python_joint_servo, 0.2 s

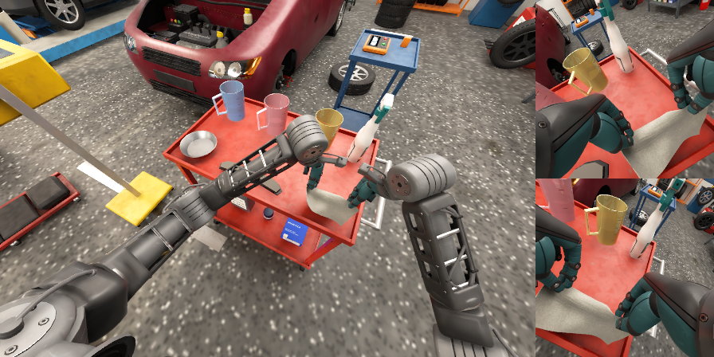R joints 51 22 -39 102 43 -107 52, 540 -91 958, -31 15 -94, 95 -4 -32, 0, tips 15 34 125, 24 47 125, 6 51 125, -10 41 62. L joints 50 13 -39 97 37 -108 49, 543 38 957, -31 -14 -94, -95 3 31, 0, tips 17 -40 124, 24 -51 125, 6 -51 125, -10 -41 62. Torso joints 293. Camera 222 32 1444, 48 24 -84, 45 -89 0
right.servo_j([0.882, 0.381, -0.678, 1.773, 0.743, -1.876, 0.915])
right.gripper.move(0.000)
right.move_thumb(0.015, 0.034, 0.125)
right.move_index(0.024, 0.047, 0.125)
right.move_middle(0.006, 0.051, 0.125)
right.move_ring(-0.010, 0.041, 0.062)
left.servo_j([0.881, 0.227, -0.679, 1.699, 0.646, -1.878, 0.858])
left.gripper.move(0.000)
left.move_thumb(0.017, -0.040, 0.124)
left.move_index(0.024, -0.051, 0.125)
left.move_middle(0.006, -0.051, 0.125)
left.move_ring(-0.010, -0.041, 0.062)
torso.move(0.293)

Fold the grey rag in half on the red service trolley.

right.servo_j([0.895, 0.393, -0.698, 1.753, 0.756, -1.850, 0.915])
right.move_thumb(0.015, 0.039, 0.124)
right.move_index(0.023, 0.045, 0.124)
right.move_middle(0.006, 0.049, 0.124)
right.move_ring(-0.010, 0.041, 0.061)
left.servo_j([0.885, 0.223, -0.682, 1.673, 0.642, -1.860, 0.847])
left.move_thumb(0.015, -0.042, 0.124)
left.move_index(0.023, -0.050, 0.125)
left.move_middle(0.007, -0.051, 0.125)
